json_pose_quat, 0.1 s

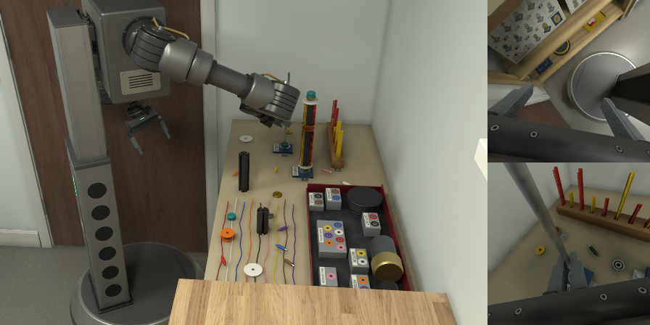R 596 -69 883, 77 17 -62, 21 -98 0, 7. L 134 105 807, 30 -34 -89, -95 -18 -25, 110. Base. Camera -273 -1612 1814, 35 77 -53, 91 -41 1
{"right": {"position": [0.596, -0.069, 0.883], "rotation": [0.046, -0.894, -0.097, -0.435], "gripper": 0.007}, "left": {"position": [0.134, 0.105, 0.807], "rotation": [0.031, 0.732, -0.639, 0.233], "gripper": 0.110}, "base": [0.000, 0.000, 0.000]}

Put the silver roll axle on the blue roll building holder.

{"right": {"position": [0.596, -0.069, 0.879], "gripper": 0.000}}
